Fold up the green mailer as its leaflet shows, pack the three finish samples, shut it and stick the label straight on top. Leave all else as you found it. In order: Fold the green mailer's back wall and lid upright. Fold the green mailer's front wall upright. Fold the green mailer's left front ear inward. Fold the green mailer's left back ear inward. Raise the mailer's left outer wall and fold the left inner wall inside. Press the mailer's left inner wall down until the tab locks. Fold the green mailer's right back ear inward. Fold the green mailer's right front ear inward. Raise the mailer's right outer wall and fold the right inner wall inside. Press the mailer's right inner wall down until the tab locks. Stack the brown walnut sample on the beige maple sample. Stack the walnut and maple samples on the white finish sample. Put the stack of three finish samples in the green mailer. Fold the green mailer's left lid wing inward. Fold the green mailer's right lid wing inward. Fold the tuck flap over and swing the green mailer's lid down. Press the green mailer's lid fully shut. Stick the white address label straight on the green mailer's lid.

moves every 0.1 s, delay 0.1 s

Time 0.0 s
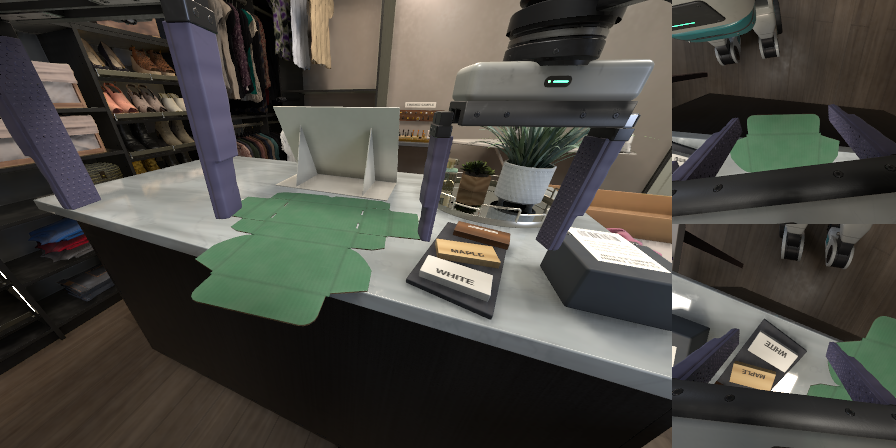C528 R546540310500600500401500514128e593487253 L462523296500600500401500513128e403483258 E508528

hold
R500498500 L500498500
R500494500e500494500 L500494500e500494500
R500488500e500487500 L500488500e500487500
R500483500e500482500 L500483500e500482500
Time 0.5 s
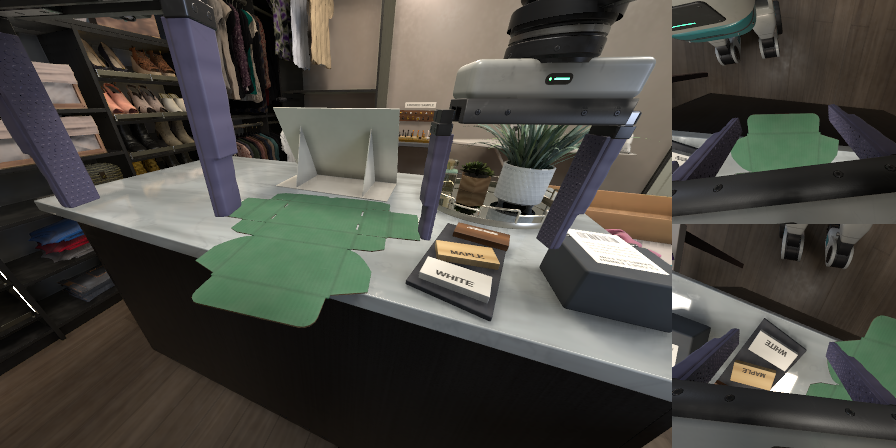C528 R546540310500600500401500514128e593488253 L462523296500600500401500513128e403484258 E508528

R500478500e500480500 L500478500e501480500
R500474500e499479500 L500474500e502478500
R500476500e499479500 L500476500e501479500
R500480500e500480500 L500480500e500480500
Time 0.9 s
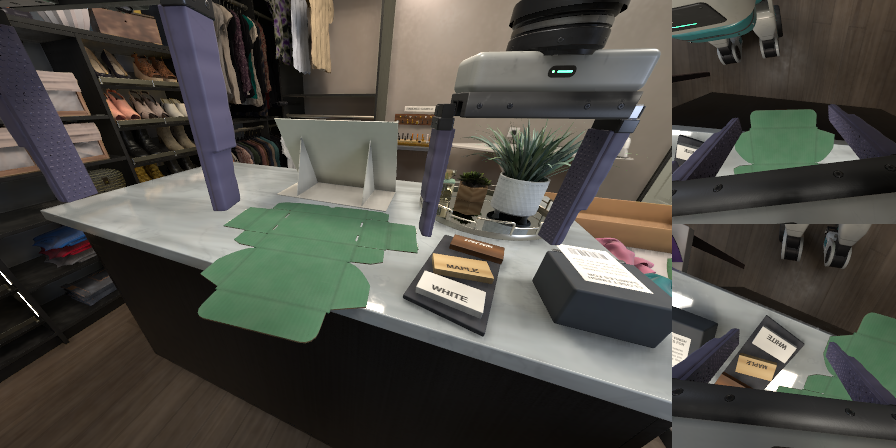C528 R546538310500600500401500514128e592488253 L462521296500600500401500513128e404484258 E508528

R500481500e500480500 L500481500e500480500
R500480500e500480500 L500480500e500480500
R500481500e500480500 L500481500e500480500
R500481500e500480500 L500481500e500480500
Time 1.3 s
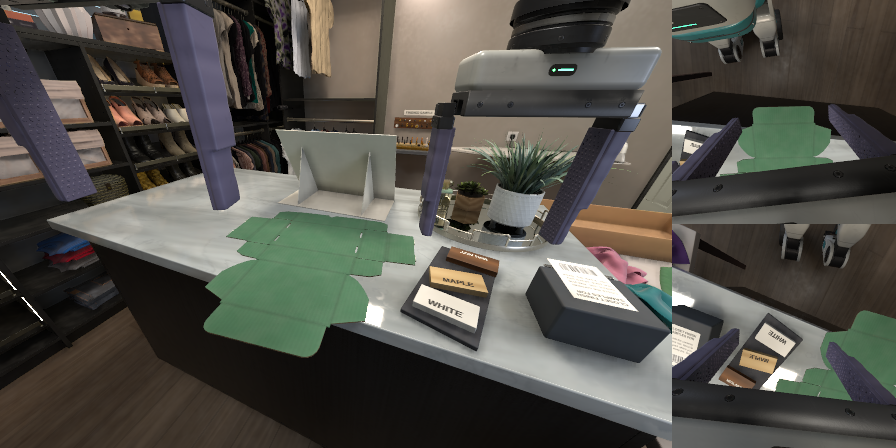C528 R546538310500600500401500514128e592488253 L462521296500600500401500513128e404484258 E508528

R500480500e500480500 L500480500e500480500
R500479500e500480500 L500479500e500480500
R500480500e500480500 L500480500e500480500
R500481500e500480500 L500481500e500480500
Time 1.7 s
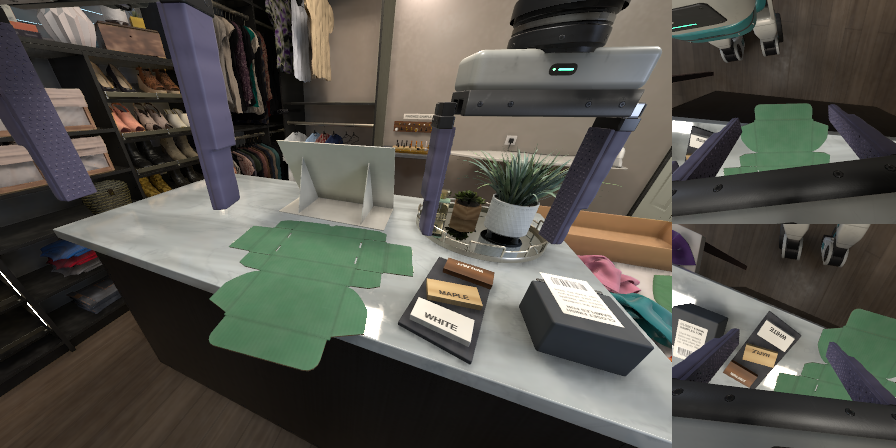C528 R546538310500600500401500514128e592488253 L462521296500600500401500513128e404484258 E508528

R500481500e500480500 L500481500e500480500
R500481500e500480500 L500481500e499480501
R500480500e500480500 L500480500e500480501
R500481500e500480500 L500481500e500480500
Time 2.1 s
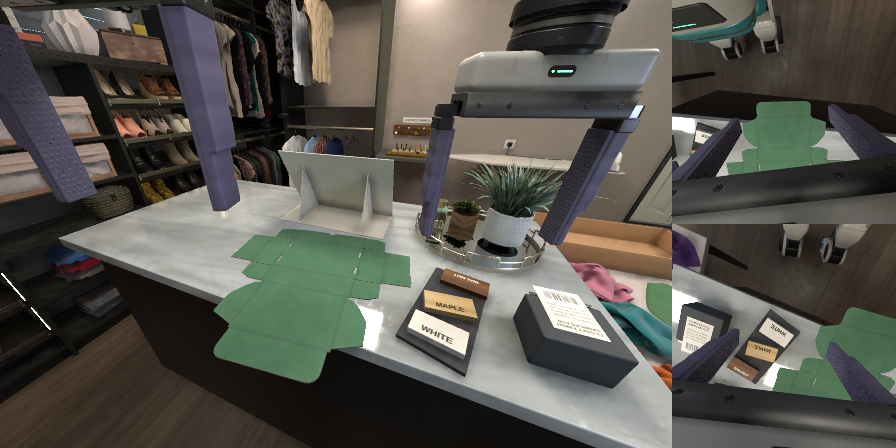C528 R546538310500600500401500514128e592488253 L462521296500600500401500513128e404484258 E508528

R500485500e502481500 L500485500e498481500
R500491500e502486500 L500491500e498486500
hold
L500499500
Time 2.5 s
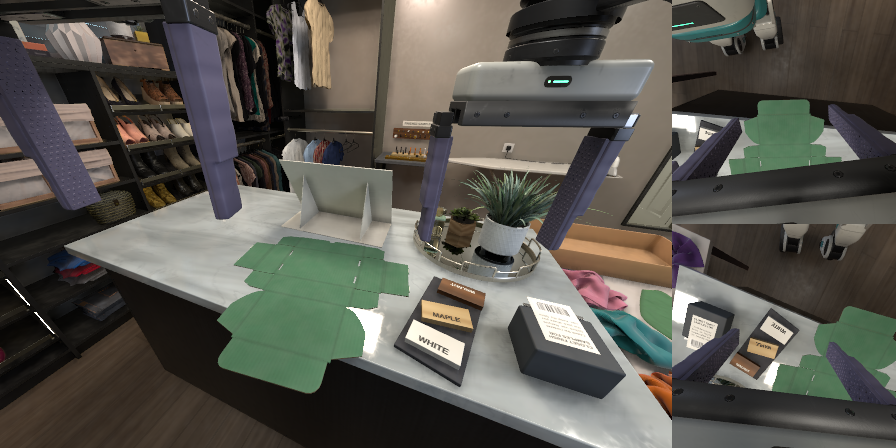C528 R546540310500600500401500514128e593487253 L462523296500600500401500513128e403484258 E508528

R500499500
hold
L500499500
E497502
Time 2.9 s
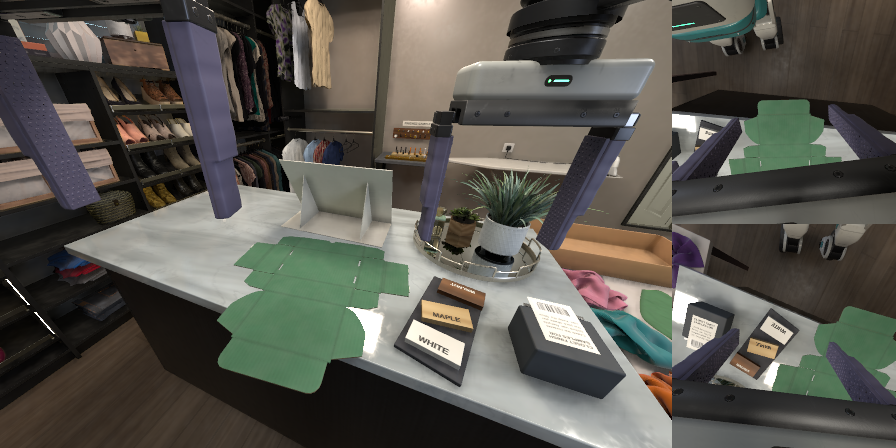C528 R546540310500600500401500514128e593487253 L462523296500600500401500513128e403483258 E508528

E479511
E451525
E426537
E420540
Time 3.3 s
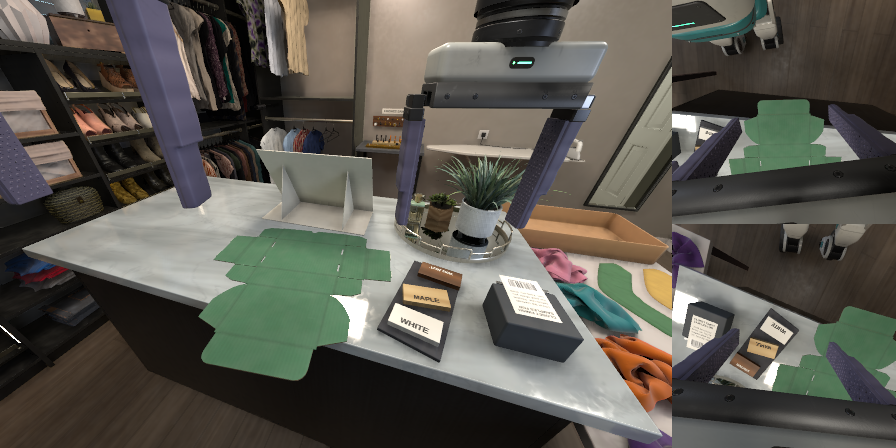C532 R536539315500600500400500502128e589486264 L454522291500600500400500501128e400482246 E501531

E438531
hold
hold
hold
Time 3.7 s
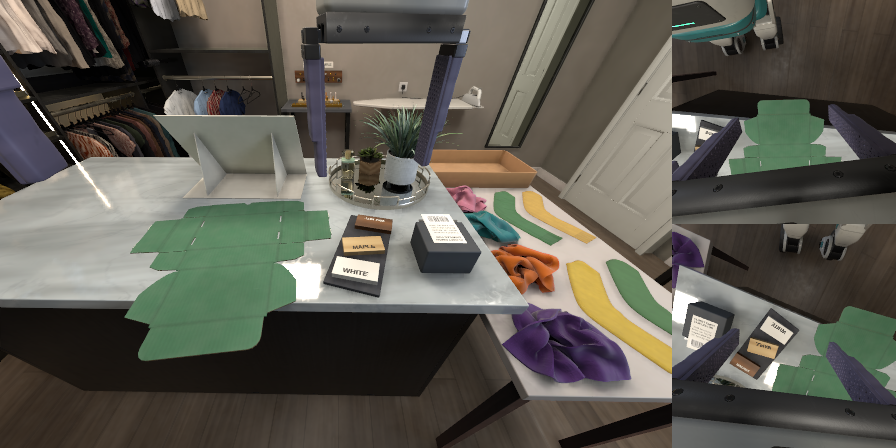C539 R513536322500600500403500477128e577483286 L439519278500600500403500476128e399479221 E486539

hold
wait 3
B500500503
B500500512
B500500525
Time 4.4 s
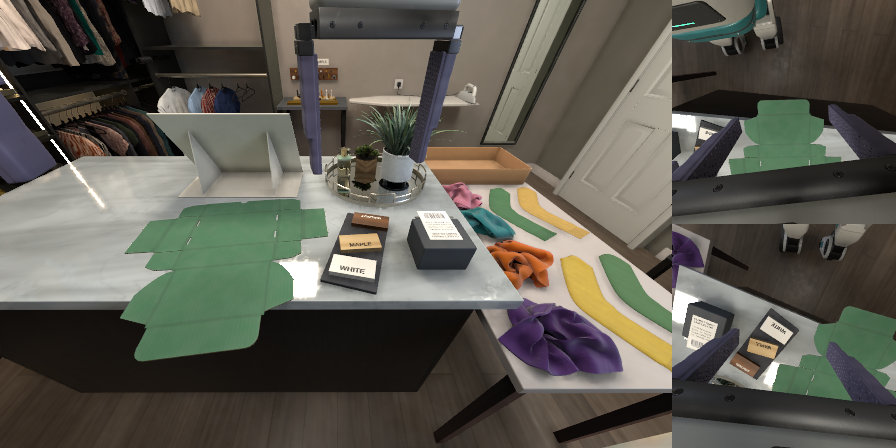C539 R512536322500600500403500476128e576483287 L439519277500600500403500475128e399479220 E486539

R499500500 B500500537
R498500500 L499500499 B500500547
L499500499 B500500556
B500500564
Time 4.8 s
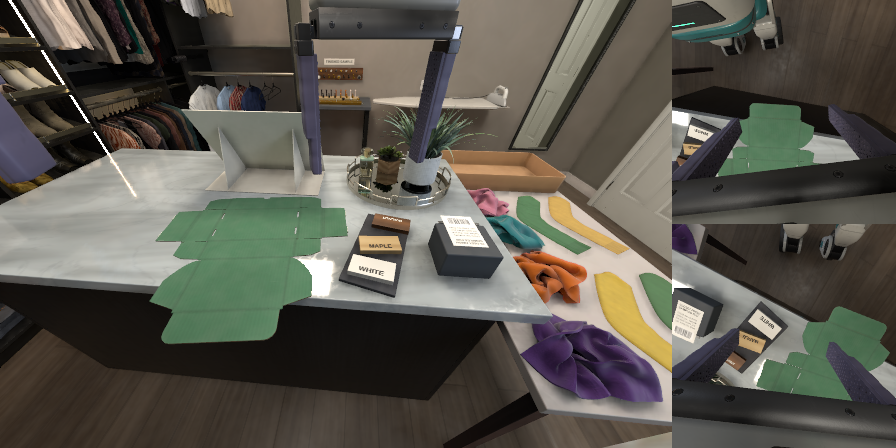C539 R512536322500600500403500476128e576483287 L439519277500600500403500475128e399479220 E486539

B500500570
B500500574
B500500575
B500500575
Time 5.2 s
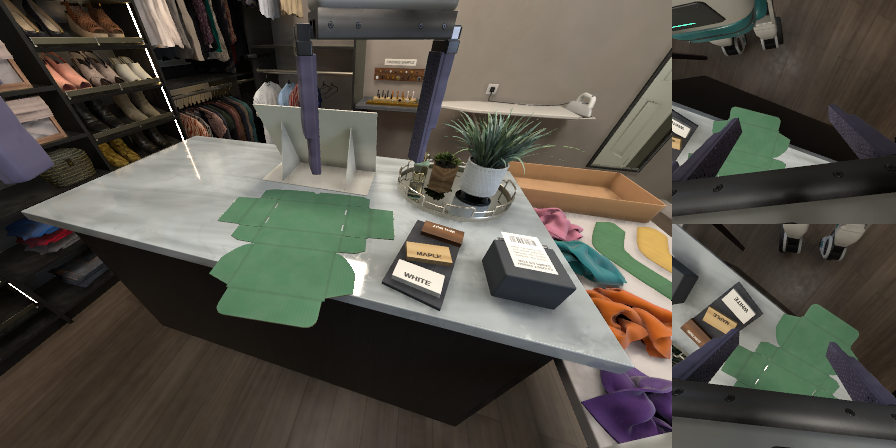C539 R511536322500600500403500476128e576483287 L439519277500600500403500475128e399479220 E486539

B500500573
B500500570
B500500564
B500500556
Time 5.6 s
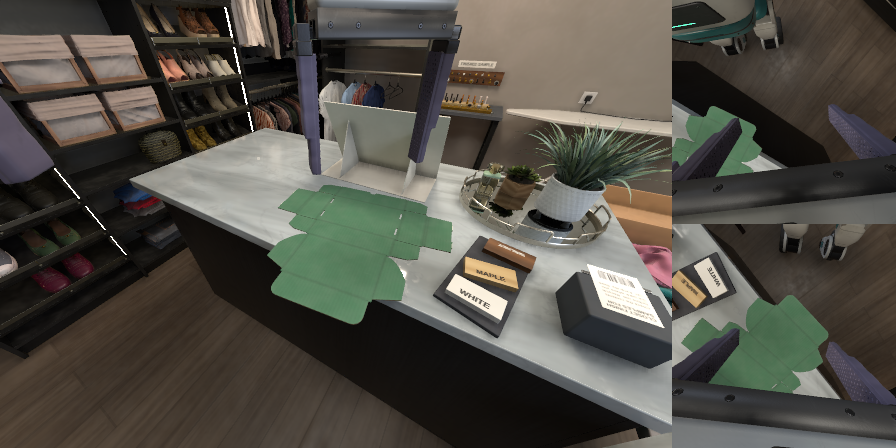C539 R511536322500600500403500476128e576483287 L439519277500600500403500475128e399479220 E486539

B500500546
B500500535
B500500524
R501500500 B500500512
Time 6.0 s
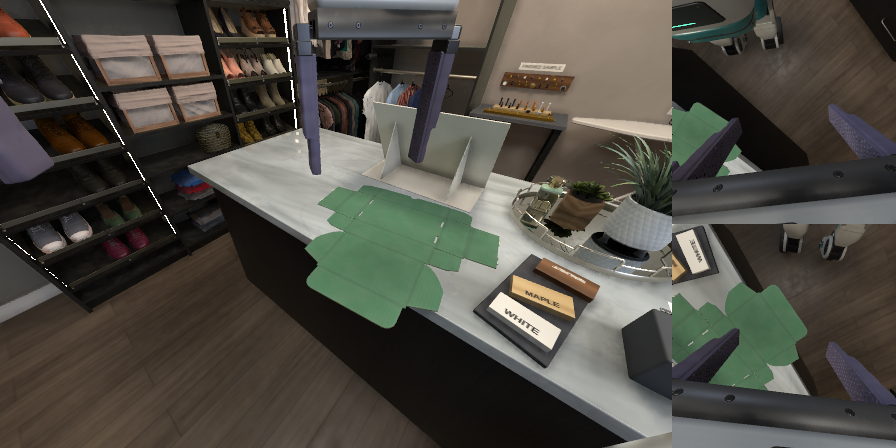C539 R511536322500600500403500476128e576483287 L439519277500600500403500475128e399479220 E486539

L501500501 B504500503
R501500500 B515500499
B530500499
B543500500
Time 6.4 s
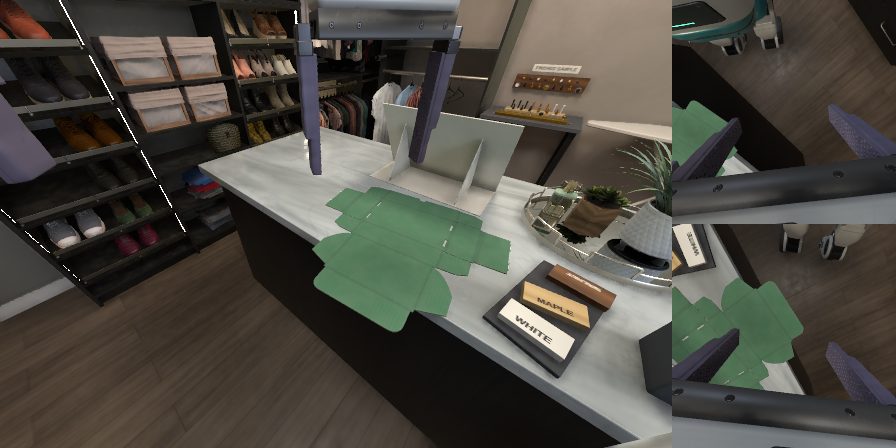C539 R512535322500600500403500476128e576483288 L439519277500600500403500475128e399479221 E486539

B552500501
B557500500
B558500500
B553500500
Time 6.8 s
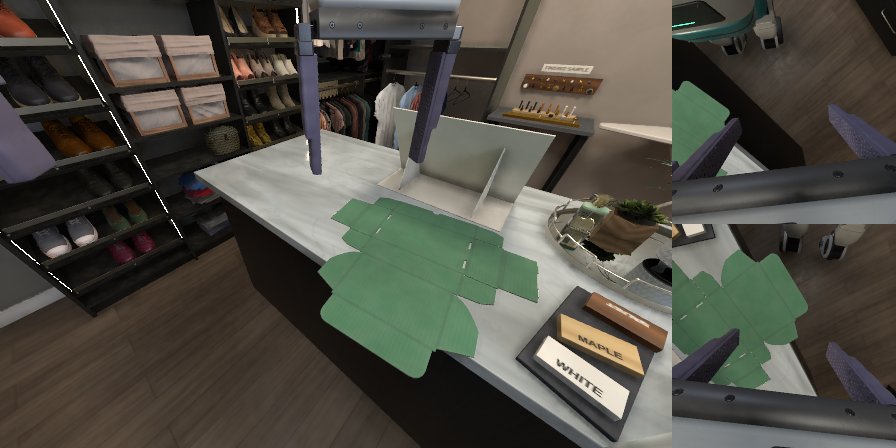C539 R512536322500600500403500476128e576483287 L439519277500600500403500475128e399479220 E486539

B545500500
B533500500
B519500500
B506500498
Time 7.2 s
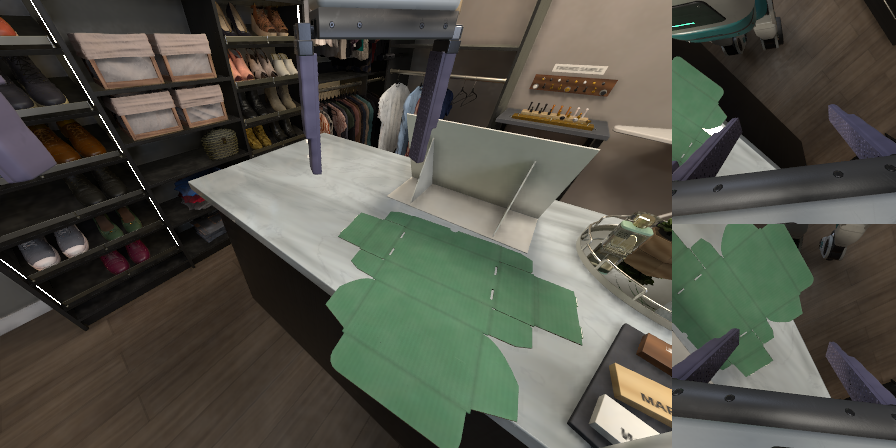C540 R512536322500600500403500476128e577483286 L439519277500600499403500475128e399479220 E486539

B499500491
B498500481
R501500500 B499500469
B501500457
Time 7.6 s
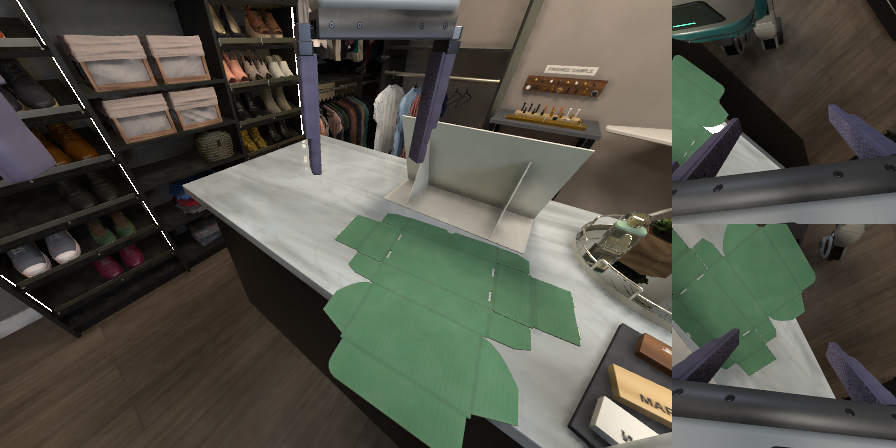C539 R512536322500600500403500476128e576483287 L439519277500600500403500475128e399479221 E486539

R501500501 L501500501 B501500448
B501500440
R501500500 L501500500 B500500433
R501500500 B500500428
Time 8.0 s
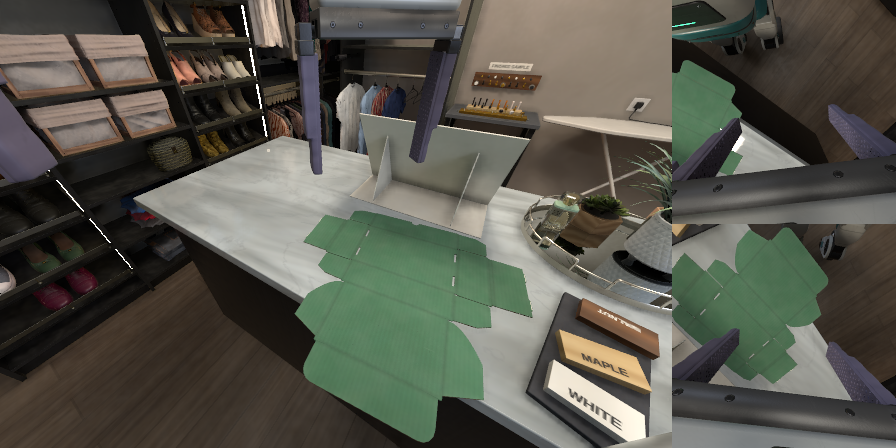C539 R512536322500600500403500476128e577483287 L439519278500600500403500475128e399479221 E486539

B500500425
B500500424
B500500424
L500500500 B500500426
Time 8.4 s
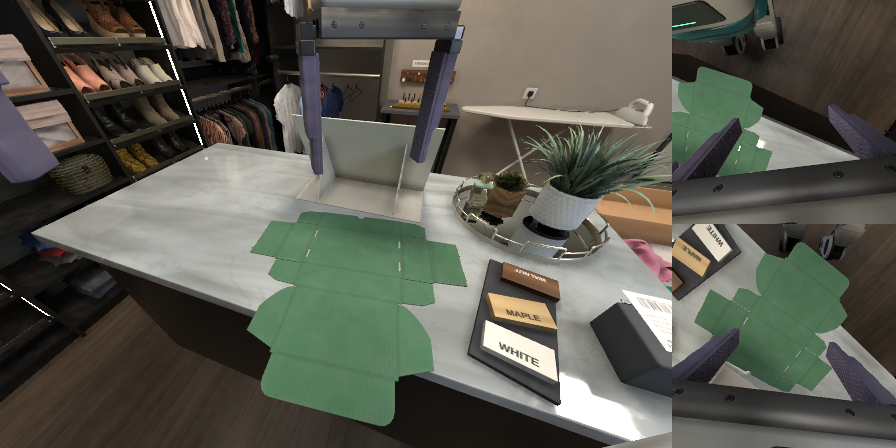C539 R512536322500600500403500476128e577483286 L439519278500600500403500475128e399479221 E486539

B500500430
B500500436
B500500444
B500500453
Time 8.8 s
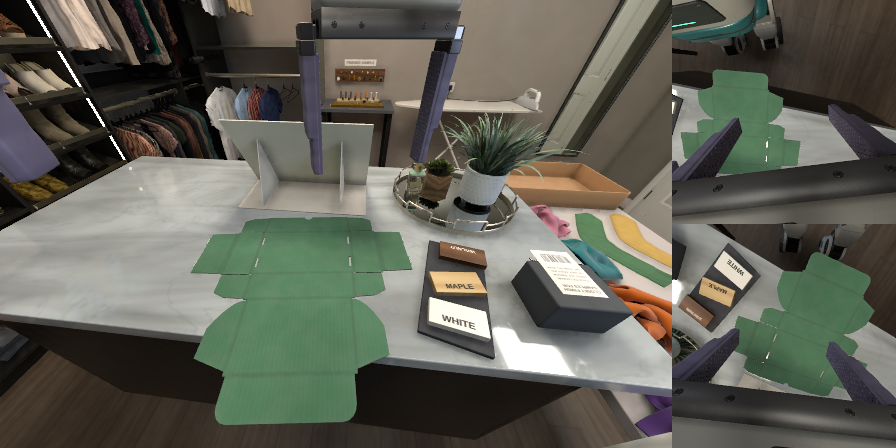C539 R512536322500600500403500476128e577483287 L439519278500600499403500475128e399479221 E486539

B500500462
B500500473
R499500500 L499500499 B500500485
hold
